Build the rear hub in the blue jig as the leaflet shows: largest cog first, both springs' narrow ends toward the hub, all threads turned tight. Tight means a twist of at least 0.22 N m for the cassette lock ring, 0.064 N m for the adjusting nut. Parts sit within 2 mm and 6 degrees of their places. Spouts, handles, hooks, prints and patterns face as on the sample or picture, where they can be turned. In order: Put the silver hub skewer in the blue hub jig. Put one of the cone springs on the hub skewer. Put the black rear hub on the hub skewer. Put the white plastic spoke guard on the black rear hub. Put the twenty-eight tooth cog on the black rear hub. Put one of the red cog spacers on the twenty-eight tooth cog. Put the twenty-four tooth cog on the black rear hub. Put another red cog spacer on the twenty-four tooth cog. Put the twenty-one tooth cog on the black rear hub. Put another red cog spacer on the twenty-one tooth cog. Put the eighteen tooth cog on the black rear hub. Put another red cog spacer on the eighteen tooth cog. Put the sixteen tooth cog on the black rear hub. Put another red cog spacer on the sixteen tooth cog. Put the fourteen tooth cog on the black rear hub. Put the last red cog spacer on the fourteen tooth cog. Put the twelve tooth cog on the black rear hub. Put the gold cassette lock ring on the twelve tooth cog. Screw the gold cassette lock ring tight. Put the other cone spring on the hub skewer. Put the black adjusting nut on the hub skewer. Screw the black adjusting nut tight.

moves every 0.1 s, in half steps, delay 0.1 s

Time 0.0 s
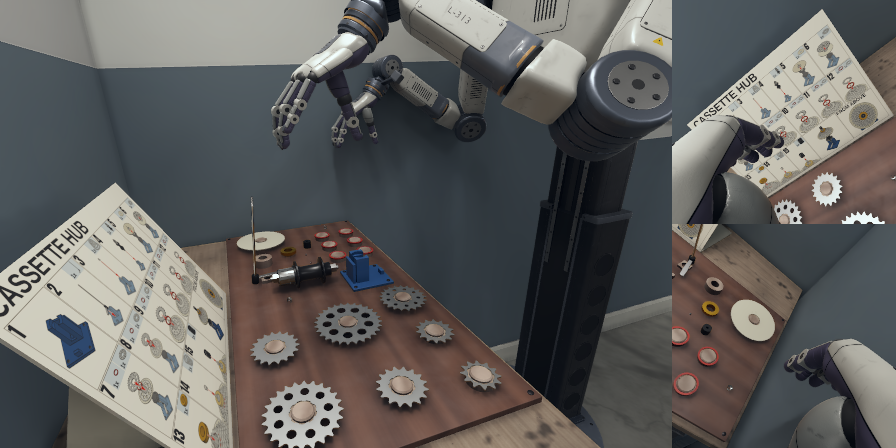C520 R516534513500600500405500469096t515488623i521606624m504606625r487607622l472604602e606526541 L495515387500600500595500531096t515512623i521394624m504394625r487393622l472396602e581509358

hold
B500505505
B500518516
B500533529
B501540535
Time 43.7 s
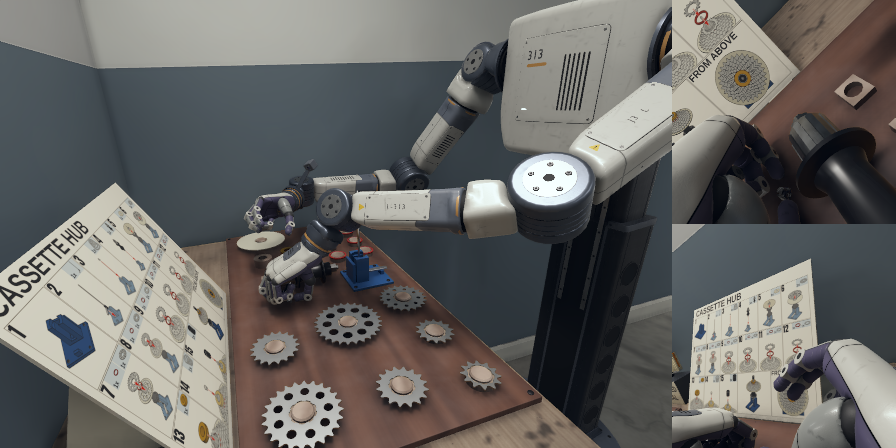C520 R464569434520539410413464466050t515514624i524579626m506579625r490540566l478539560e553561506 L473598401496600499599504513010t517471606i518435607m506457575r490460566l478461560e572538365

hold
Lt500496500i500505500
hold
Lt500496500
Lt500497500i501505500
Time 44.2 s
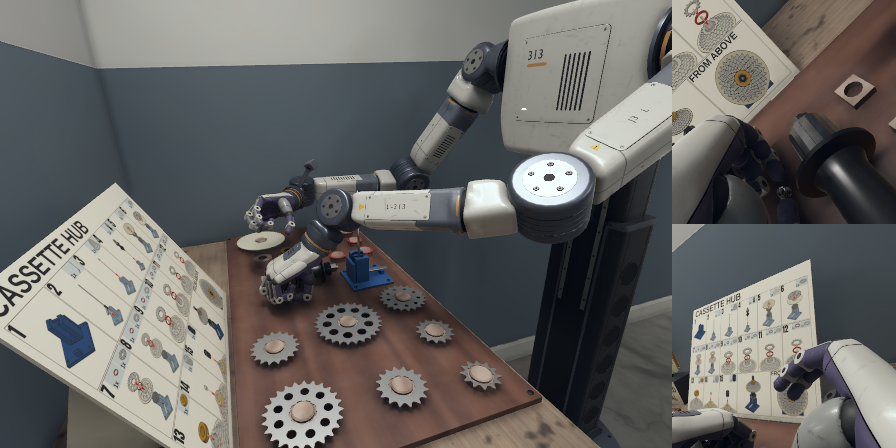C520 R464569434519539410413464466050t515514624i524579626m506579625r490540566l478539560e553561506 L473598401496600499599504513006t517469606i518439608m506457575r490460566l478461560e572538365

Li501505500
Lt500502500i501505500
Lt500504500i500502500
Lt500501500i500500499m500500499r500500499l501500499
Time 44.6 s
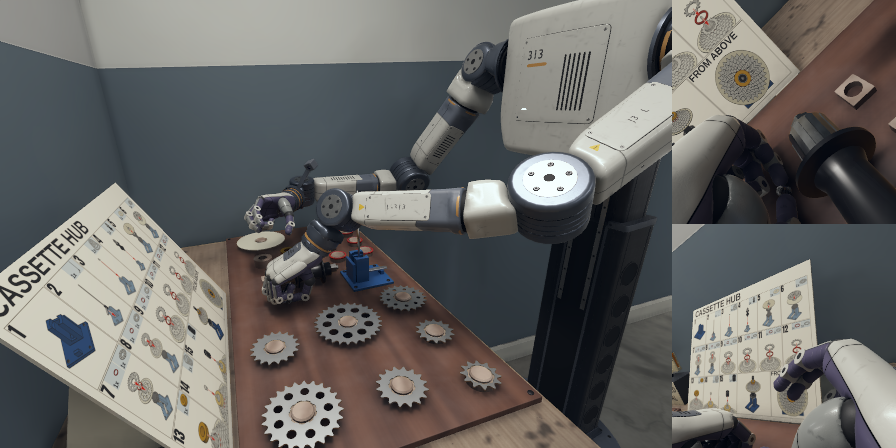C520 R464569434519539410413464466050t515514624i524579626m506580625r490540566l478539560e553561506 L473598401496600499599504513001t517467606i519443608m506457574r490460566l478461560e572538364

Lt500498500m500500498r500499498l501500498
Lt500498500
Lm500500498r500500498l500500498
Li500501500r500500499
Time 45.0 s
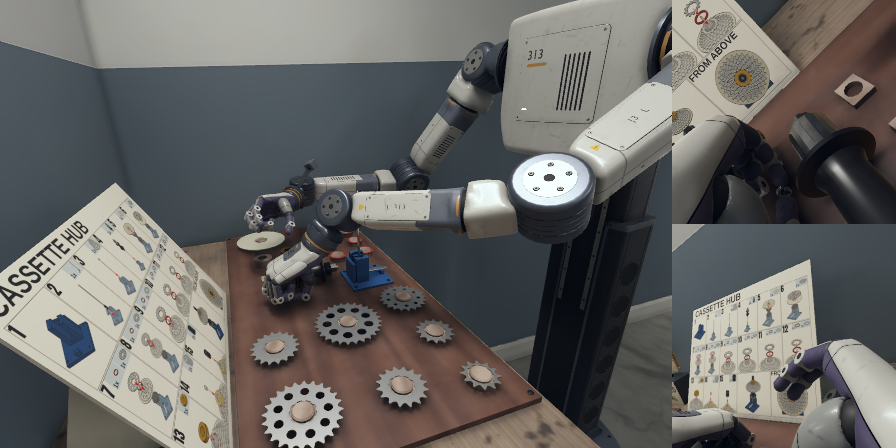C520 R464569434519539410413464466050t515514624i524579626m506580625r490540566l478539560e553561506 L473598401496600499599504513002t517467606i519443607m506457573r490459565l479461558e572538365

hold
L500500500
L500490500
L500478500e494486484
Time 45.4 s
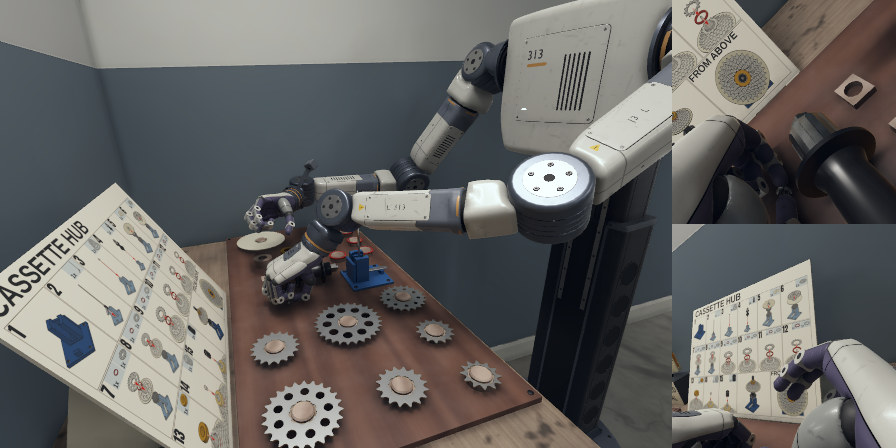C520 R464569434519539410413464466050t515514624i524579626m506580625r490540566l478539560e553561506 L473598401496600499599504513001t517467606i519443607m506457572r490460564l479461557e572538364

L505452503e490468466
L512428505500502500500e486452452
L522406510500506500500e490452448
L527394514500508500500e495456450
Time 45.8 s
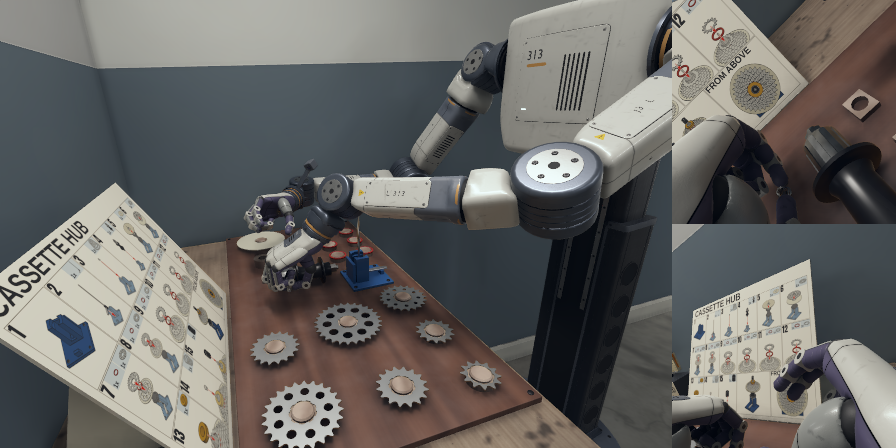C520 R464569434519539410413464466050t515514624i524579626m506580625r490540566l478539560e553561506 L474589402495600499599505513001t517467606i519444607m506457572r490460564l479461557e570532359

L534392519502508499500
L541392521502508499500
L549394527502510499500
L556398529500510500500
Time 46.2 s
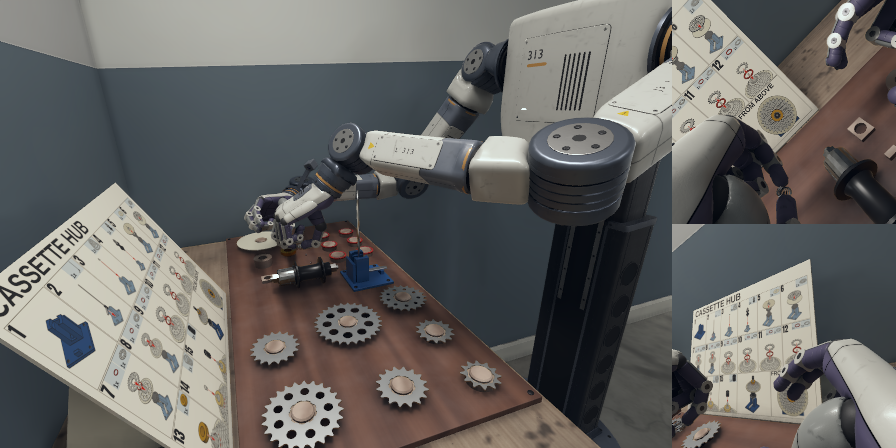C520 R464569434519539410413464466050t515514624i524579626m506580625r490540566l478539560e553561506 L481568405495600500600505508001t517467606i519444607m506457572r490460564l479461557e569525350

L566406536499510498500e496468480
L575420539499508498500e496470483
L581432544502508499500
L584448545502508499500
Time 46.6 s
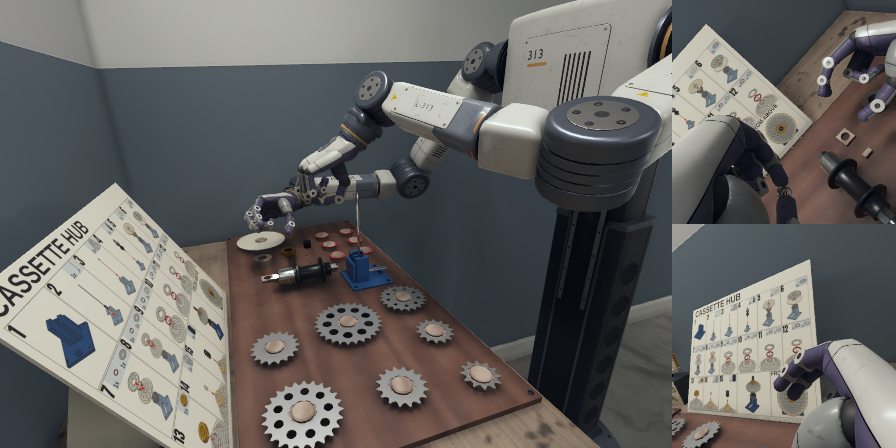C520 R464569434519539410413464466050t515514624i524579626m506580625r490540566l478539560e553561506 L494549412495600500600505501001t517467606i519444607m506457572r490460564l479461557e569519345

L570472538500506497500
L551494527499504498500
L527504517
hold
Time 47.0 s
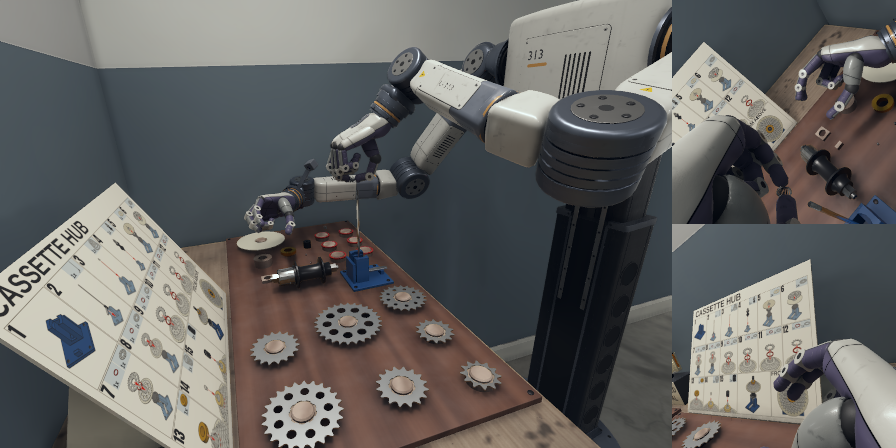C520 R464569434519539410413464466050t515514624i524579626m506580625r490540566l478539560e553561506 L508543419495600500600505497001t517467606i519444607m506457572r490460564l479461557e569518345

hold
hold
hold
L500512503
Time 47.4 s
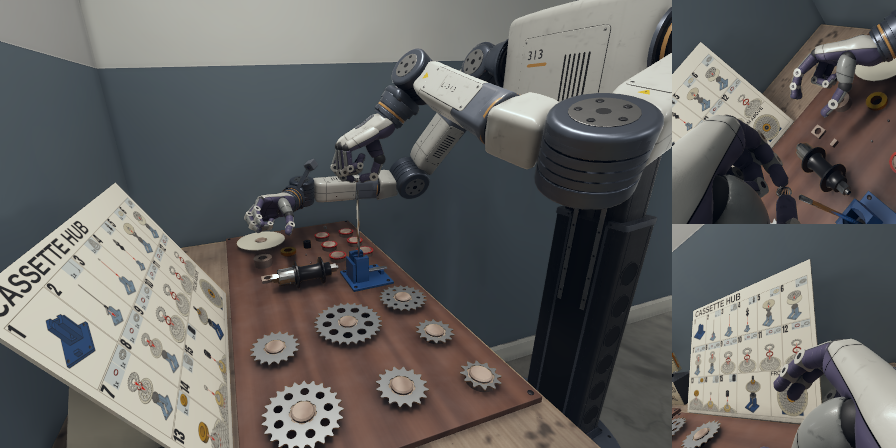C520 R464569434519539410413464466050t515514624i524579626m506580625r490540566l478539560e553561506 L509543420495600500600505497001t517467606i519444607m506457572r490460564l479461557e569519345

L501524507
L502528506
L501522504
L500520500
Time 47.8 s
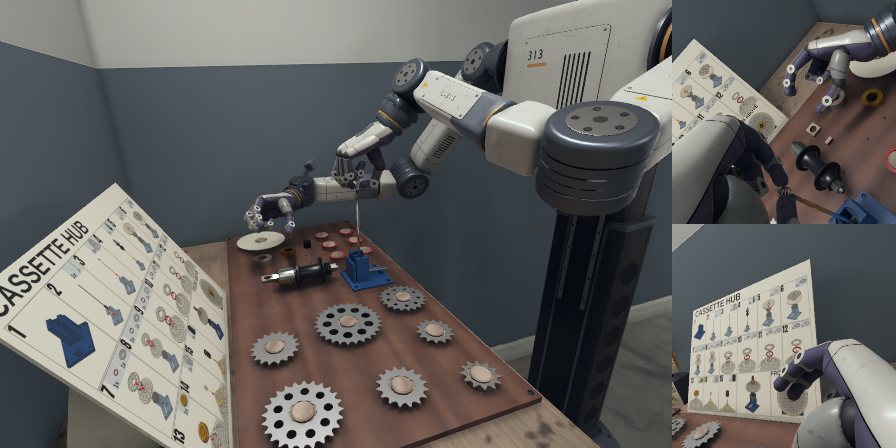C520 R464569434519539410413464466050t515514624i524579626m506580625r490540566l478539560e553561506 L510547421495600500600505497001t517467606i519444607m506457572r490460564l479461557e569521346

L500520500503500500500
L499520498510502499500e514514486
L499520498520502499500e522520479
L500518497524500498500
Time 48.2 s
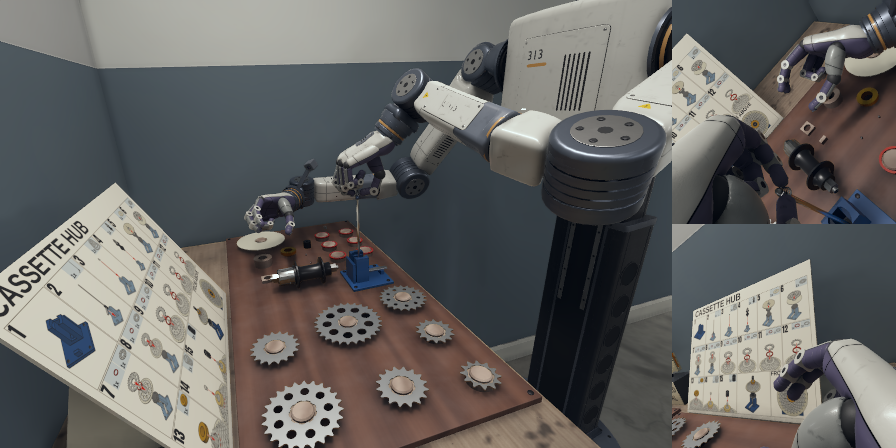C520 R464569434519539410413464466050t515514624i524579626m506580625r490540566l478539560e553561506 L509551421496600504600505496001t517467606i519444607m506457572r490460564l479461557e571523345

L500518497526500499500
L500518497526502499500
L500520497526502499500
L502520499526502499500
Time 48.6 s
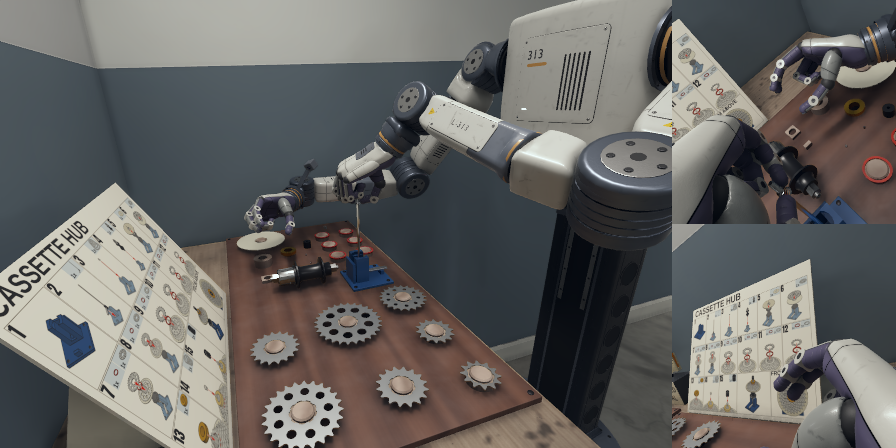C520 R464569434519539410413464466050t515514624i524579626m506580625r490540566l478539560e553561506 L509555421497598522600504496001t517467606i519444607m506457572r490460564l479461557e576529340

L499524498524500501500
L500546500518500500500
L499572498513500500500
L500588500
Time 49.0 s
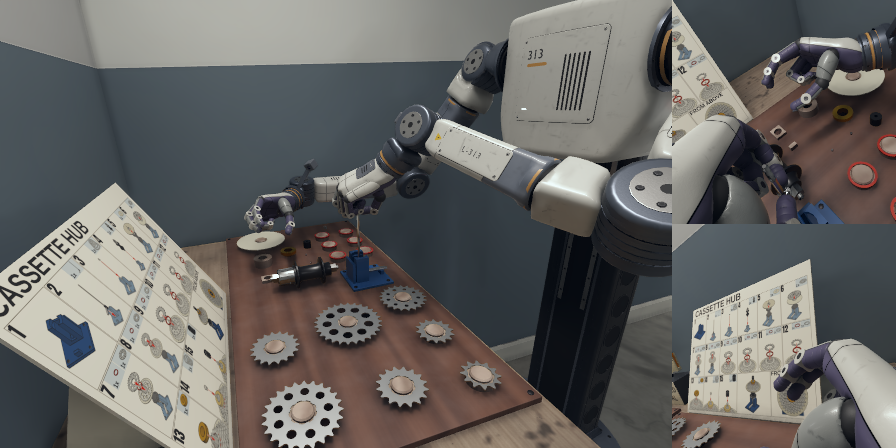C520 R464569434519539410413464466050t515514624i524579626m506580625r490540566l478539560e553561506 L510562422497593536600504496002t517467606i519444607m506457572r490460564l479461557e583536337

L500592500e528534505
L501578502e519526505
L500556500
L502530499
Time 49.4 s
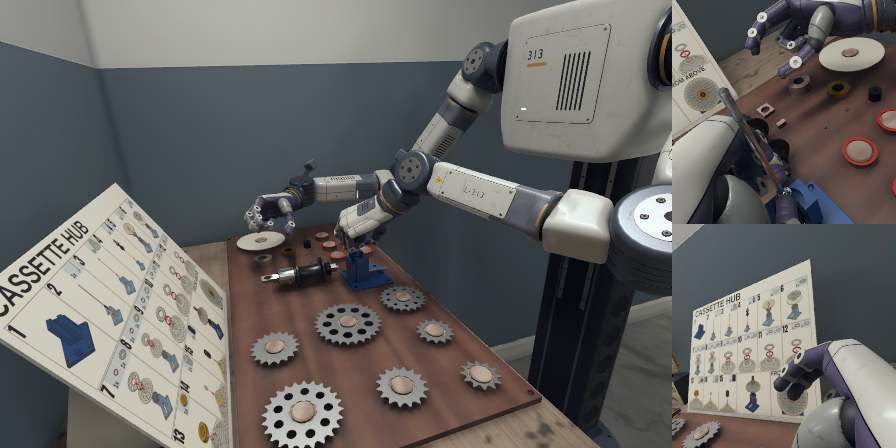C520 R464569434519539410413464466050t515514624i524579626m506580625r490540566l478539560e553561506 L510579422497593538600504496002t517467606i519444607m506457572r490460564l479461557e588543339

L500510500
hold
hold
hold
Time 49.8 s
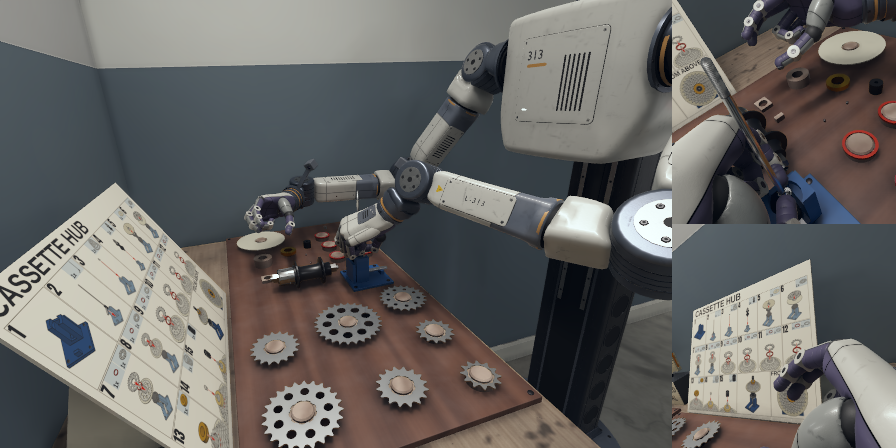C520 R464569434519539410413464466050t515514624i524579626m506580625r490540566l478539560e553561506 L510581422497593538600505496002t517467606i519444607m506457572r490460564l479461557e590544339

R500500497504494505500
R502500493508490509500
R501500489513482515500 Lt500502500i500498500
R504504483518478519500 Lt500505500i500495500
R503502482521474522500 Lt500506501i499492500m500500501r500500501l500500501
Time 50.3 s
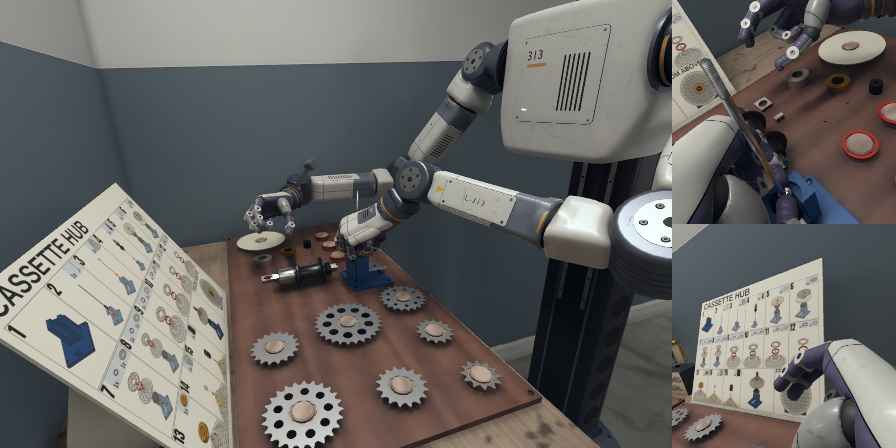C520 R464569433523544413418461459050t515514624i524579626m506580625r490540566l478539560e550559506 L510581422497593537600505496002t517467606i519443607m506457572r490460564l479461557e589544339

R505504481521474522500 L500498497t500502500
R503502482519472523500 L501482492m500500502r500500502l500500502
R505502481519472523500 L502464483t500499500
R505500481519474523500 L507448468498502501500
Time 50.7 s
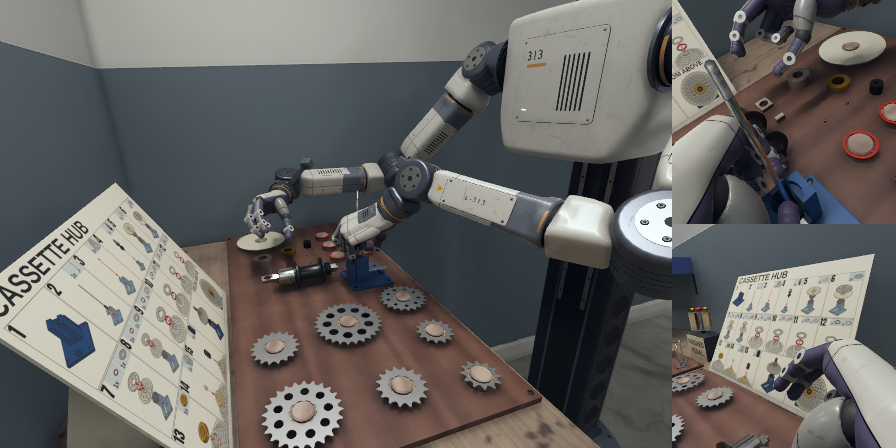C520 R465570430530560425433457439050t515514624i524579626m506580625r490540566l478539560e543555504 L510580421497593537600505496010t517471606i518436607m506457573r490460565l478461559e589544338

R507502481521474522500 L516444450496506501500
R507502481522474523500 L532464429490512501500
R506502479522472523500 L545492416487518500500e545462426
R506504479519474523500 L551512408486522502500e558462426
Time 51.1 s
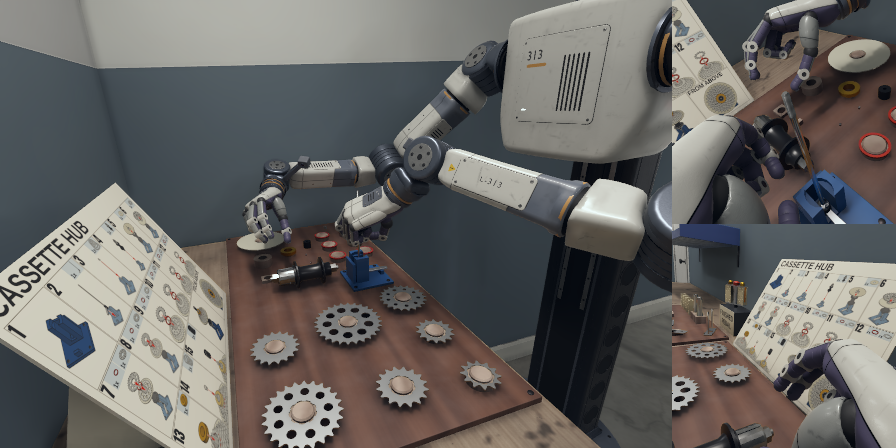C520 R466571426532574441453458422050t515514624i524579626m506580625r490540566l478539560e536550501 L513570412498594534600505492010t517471606i518435607m506457574r490460566l478461559e592538330

R506504479519474523500 L551514408484522503500e563462429
R507504481521474522500 L552514410484522503500e566462435
R507502481521472522500 L552512410484522503500
R507502481519474523500 L551514408484522503500
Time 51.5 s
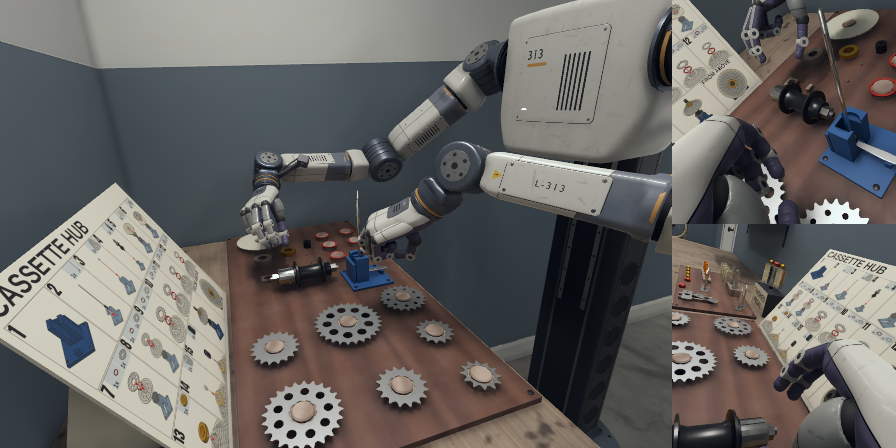C520 R468573423528586458475464410050t515514624i524579626m506580625r490540566l478539560e531545497 L523573393500597524597505477010t517471606i518435607m506457574r490460566l478461559e604531315

R509504480519474523500 L552514407483522501500
R509504480521474522500 L554514408483520501500
R509504480521472522500 L552512410484520503500
R507504481519472523500 L551514411484520503500
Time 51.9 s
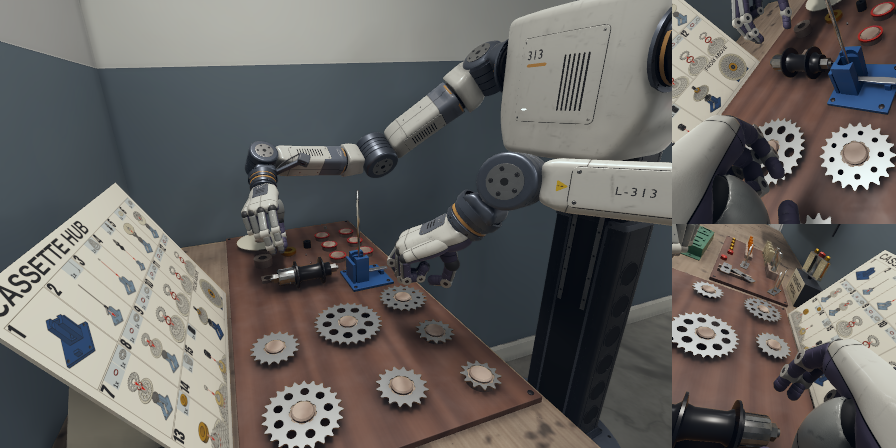C520 R469574420520595475498475403050t515514624i524579626m506580625r490540566l478539560e527541493 L534576374501599512593504462010t517471606i518435607m506457574r490460566l478461559e619523305

R507504481519474523500 L547512416486520502500
R507504481519474523500 L539510431487516500500
R509508482519476520500 L529508450490512501500
R507518486516482516500 L515506474
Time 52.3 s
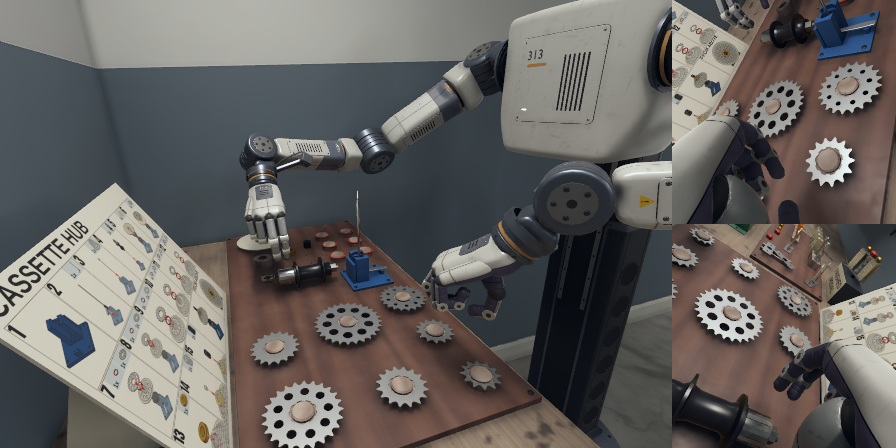C520 R470575416508599492519490402050t515514624i524579626m506580625r490540566l478539560e524537489 L543578357500600502587501450010t517471606i518435607m506457574r490460566l478461559e632516300

R505528491509488511500
R502522496504492505500
R500510500501498502500
hold
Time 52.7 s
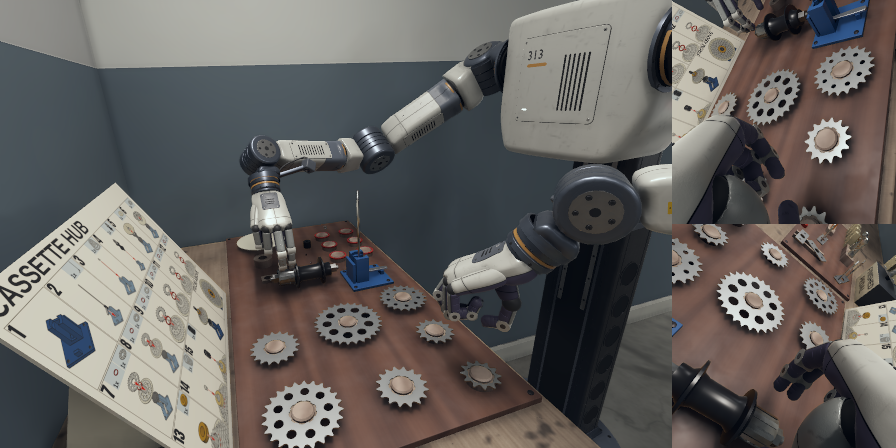C520 R471579415500600500529500404050t515514624i524579626m506580625r490540566l478539560e524537486 L545579353500600500586500448010t517471606i518435607m506457574r490460566l478461559e635514299

hold
hold
R500518497
R500534497
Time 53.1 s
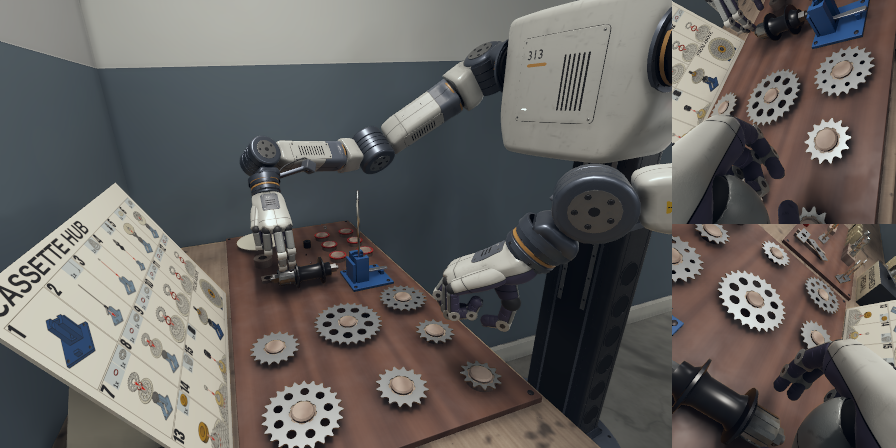C520 R471579415500600500529500404050t515514624i524579626m506580625r490540566l478539560e524537486 L545579353500600500586500448010t517471606i518435607m506457574r490460566l478461559e634514299

R503546497
R502544499
R501530502
R500512500
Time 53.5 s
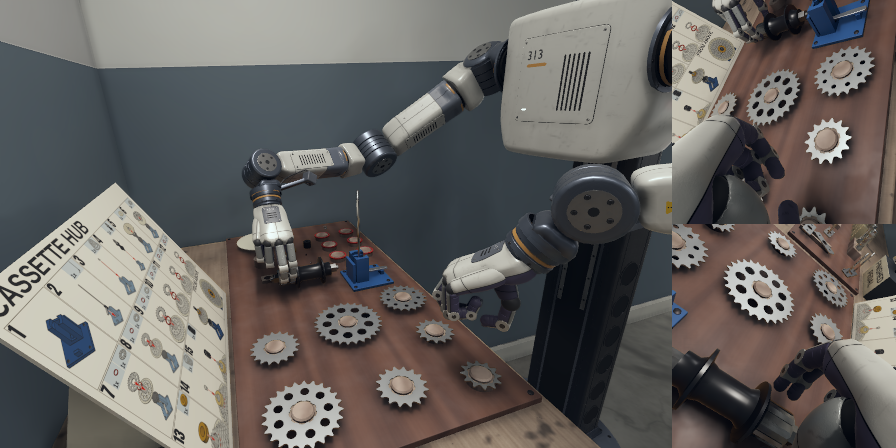C520 R471587414500600500529500404050t515514624i524579626m506580625r490540566l478539560e525539484 L545579353500600500586500448010t517471606i518435607m506457574r490460566l478461559e634514299

hold
hold
hold
Rt500505500i500495500m500495500
hold
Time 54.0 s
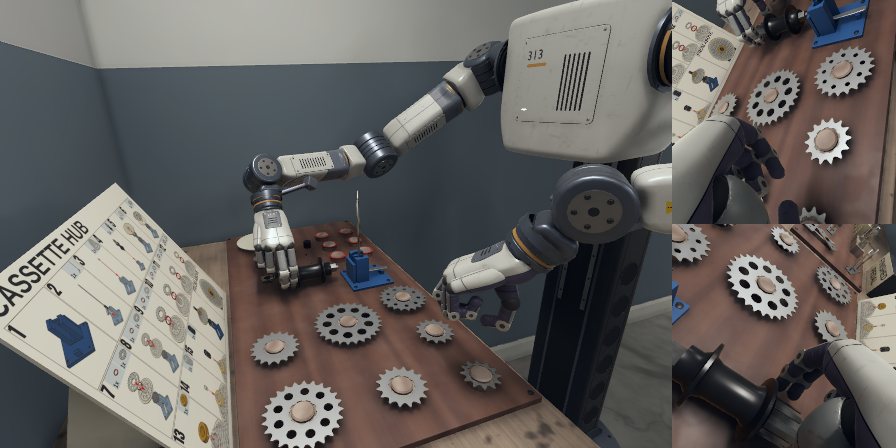C520 R471588414500600500529500404050t515514624i524579626m506579625r490540566l478539560e525539484 L545579353500600500586500448010t517471606i518435607m506457574r490460566l478461559e634514299

Rt500505500i500495500m500495500
Rt500504500i500494500m500495500
Rt500504500i500494500m500495500
Rt500504500i500494500m500495500
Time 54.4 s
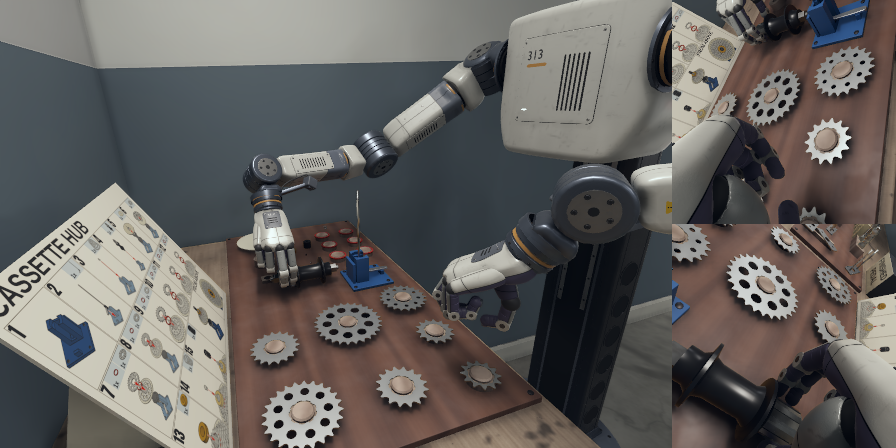C520 R471588414500600500529500404037t515520624i524572626m506572625r490540566l478539560e525539484 L545579353500600500586500448010t517471606i518435607m506457574r490460566l478461559e634514299

Rt500504500i500494500m500495500
Rt500499500i500499500m500495500
Rt500501500i500498500m500499500
Rt501510498i499495499m500497499r500500499l500500499
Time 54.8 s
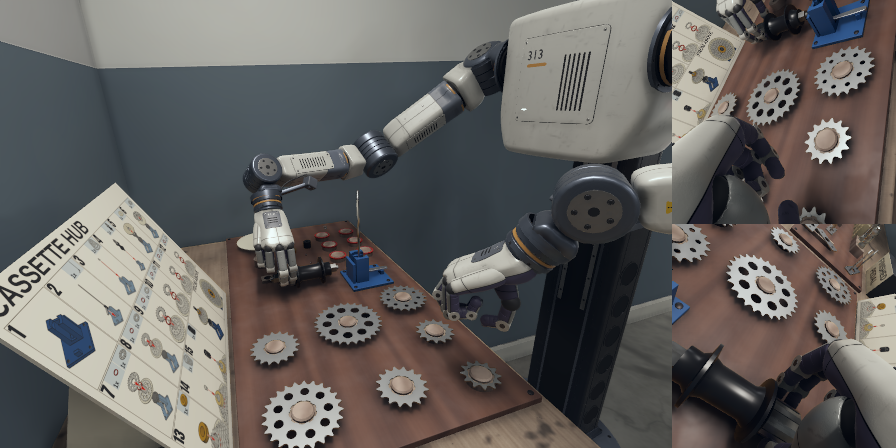C520 R471588414500600500529500404032t515521625i524568626m506568626r490540566l478539560e525539484 L545579353500600500586500448010t517471606i518435607m506457574r490460566l478461559e634514299

Rt501520495i499491497m500494497r500500497l501500497
Rt502525493i498488496m500490496
Rr500500497l501501497
Ri498487497r500500497l501500497
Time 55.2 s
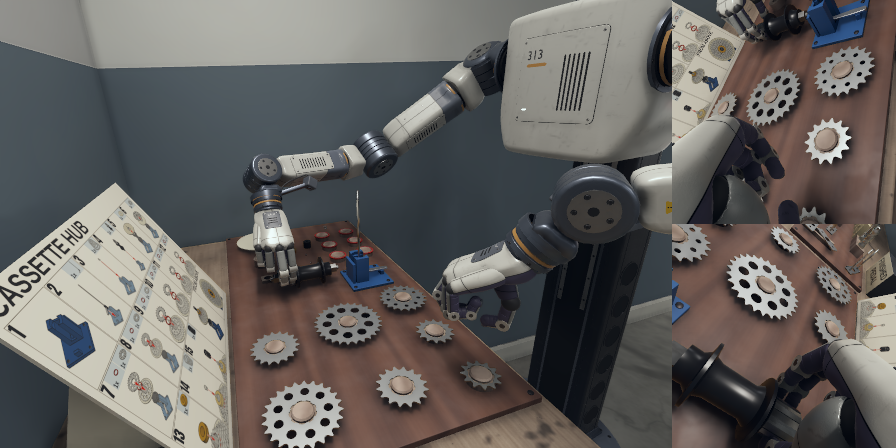C520 R471588414500600500529500404028t515524624i524567625m507567625r490540564l479539557e525539484 L545579354500600500586500448010t517471606i518435607m506457574r490460566l478461559e634514299

Rm499490497r500500497l500500498
Rr500500497l500500498
hold
R501498502m499490496r500501497l500501498
R504482502
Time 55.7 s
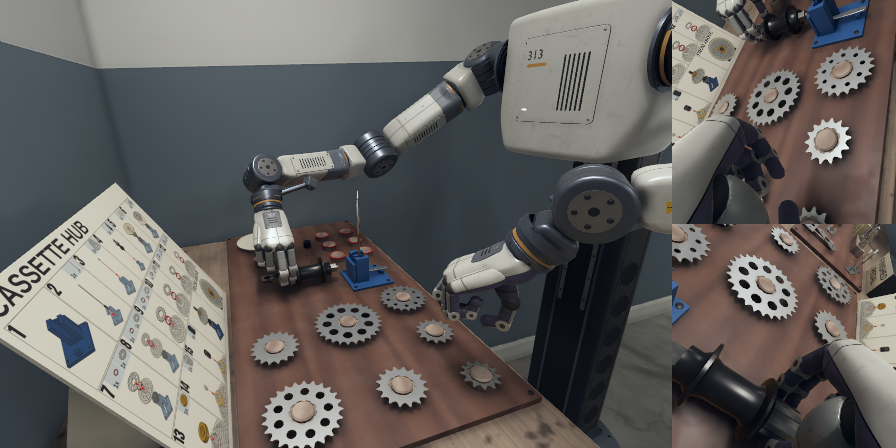C520 R471588414500600500529500404028t515524624i523567626m506567625r490540560l479540554e525539484 L545579353500600500586500448010t517471606i518435607m506457574r490460566l478461559e634514299

R508464504
R514448504r499501498l500501498e495490525
R518442506
R519436505
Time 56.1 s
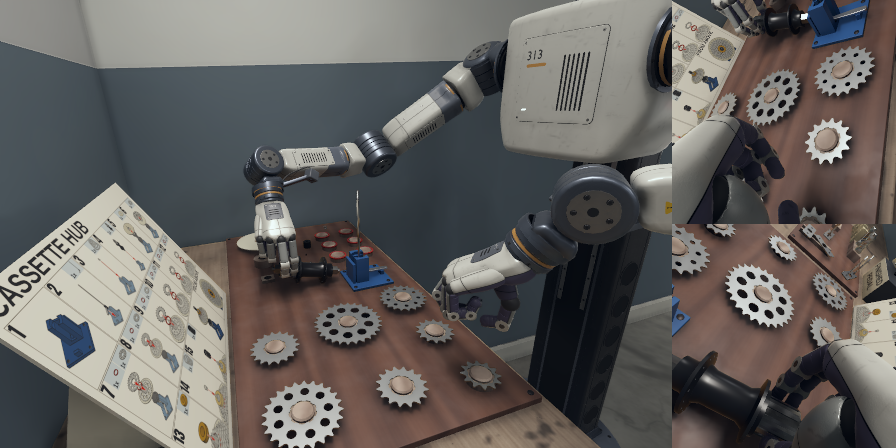C520 R473583415500600500529500404028t515524624i523567626m506567625r490541557l479541552e525539487 L545579353500600500586500448010t517471606i518435607m506457574r490460566l478461559e634514299

R521438506r500502499l500501500
R528444508
R533450512
R543456514
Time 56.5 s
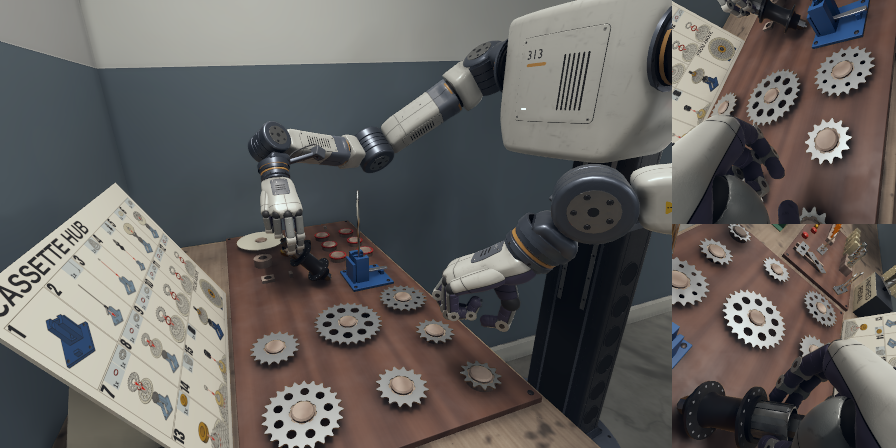C520 R477571416499600500529500404027t516524624i523565626m505567625r490543556l478542551e525537493 L545579353500600500586500448010t517471606i518435607m506457574r490460566l478461559e634514299

R546460514
R541462512t500522494i499491497
R530456508
R518456506
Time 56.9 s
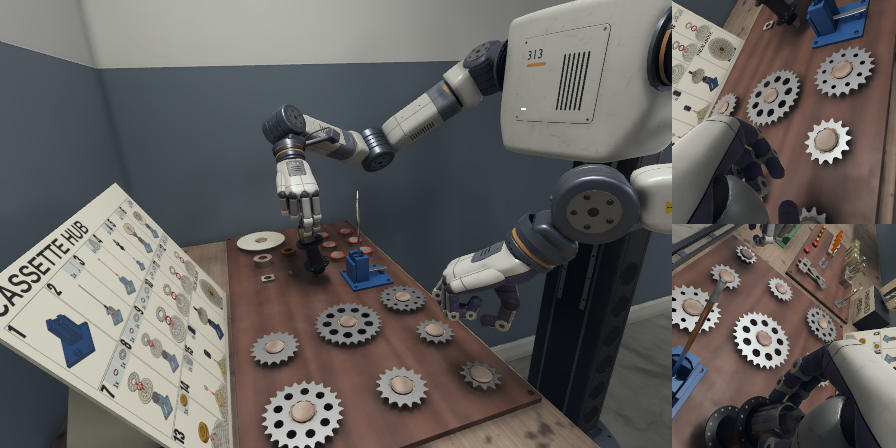C520 R485563419499600500529500404026t516525624i523564625m505567625r490543556l478542551e526538499 L545579354500600500586500448010t517471606i518435607m506457574r490460566l478461559e634514299

R508458504
R503472500
hold
hold
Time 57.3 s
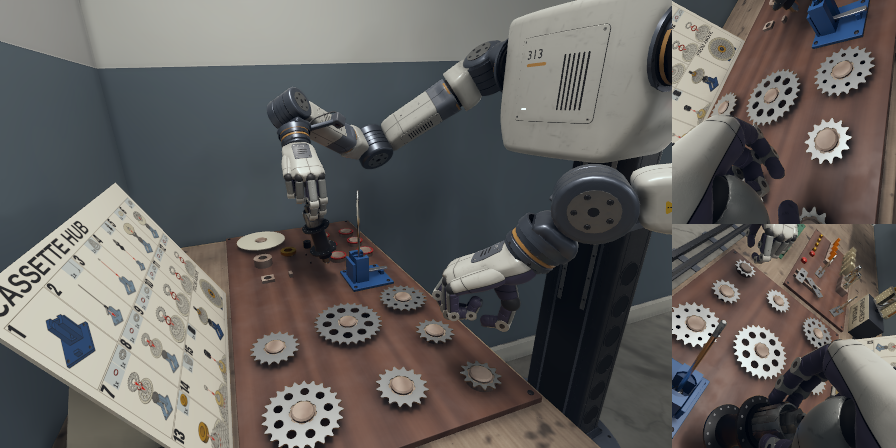C520 R488555419500600500529500404026t515525624i523564625m505567625r490543556l478542551e525536500 L545579353500600500586500448010t517471606i518435607m506457574r490460566l478461559e634514299

hold
R506476501500504503500
R508450501498508504500
R514418501496512508500
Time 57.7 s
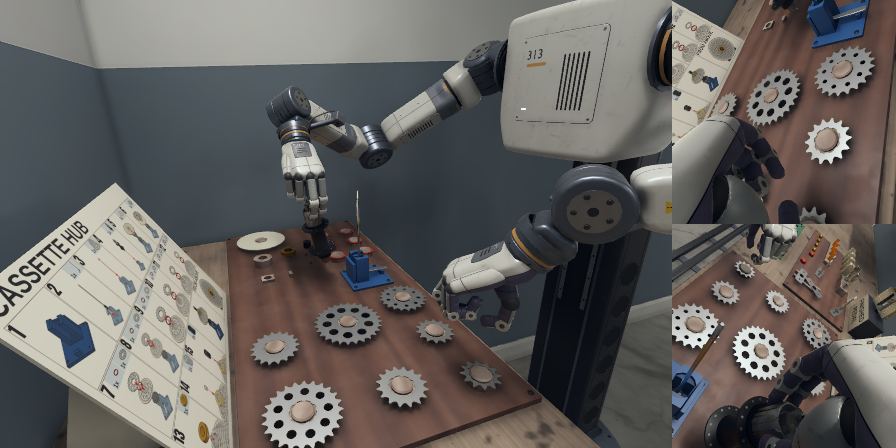C520 R488554419500600500528500404026t515525624i523564625m505567625r490543556l478542551e525536500 L545579353500600500586500448010t517471606i518435607m506457574r490460566l478461559e634514299

R521400503496514511500
R527384504495518512500
R532384504495520512500
R541386502495520512500
